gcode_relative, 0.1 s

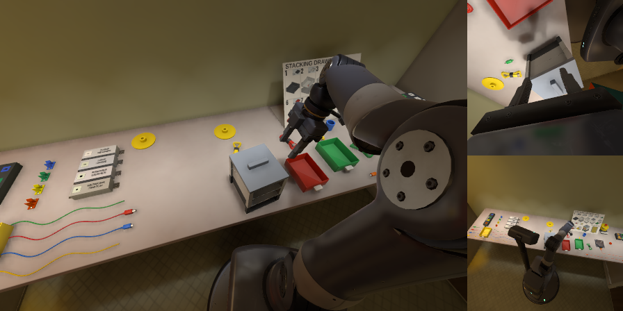R 399 29 213, -9 29 -95, -96 -28 1, 60. Base. Camera 17 161 613, 64 6 -77, 9 -100 0

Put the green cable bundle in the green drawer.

G91 G1 X10.5 Y-21.8 Z-4.9 A-0.5 B-0.3 C-3.5 S60.1
